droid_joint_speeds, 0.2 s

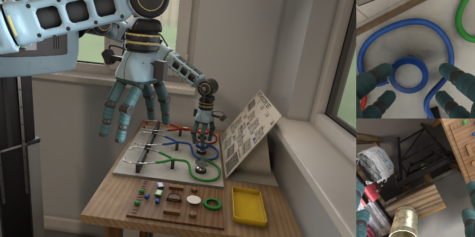R joints 81 17 -67 75 -104 107 144, 535 -68 334, 0 0 -100, 0 100 0, 112, tips 19 -66 131, 19 66 131, -19 66 131, -19 -66 131. L joints -1 77 -24 79 -99 62 -94, 367 561 65, 2 0 -100, 4 -100 0, 52, tips 19 34 131, 19 -34 131, -19 -32 131, -19 33 131. Torso joints 844. Base. Camera 869 -473 522, -49 81 -31, 83 54 9

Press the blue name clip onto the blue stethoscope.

[0.00, -0.01, 0.00, -0.01, 0.00, 0.00, -0.01, 0.00, 0.000, 0.000, 0.000, 0.000, 0.000, 0.000, 0.000, 0.000, 0.000, 0.000, 0.000, 0.000, -0.33, 0.36, -0.03, 0.83, -0.04, -0.52, 0.25, 0.51, 0.000, 0.000, 0.000, 0.000, 0.000, 0.000, 0.000, 0.000, 0.000, 0.000, 0.000, 0.000, 0.000, 0.000, 0.000, 0.00]
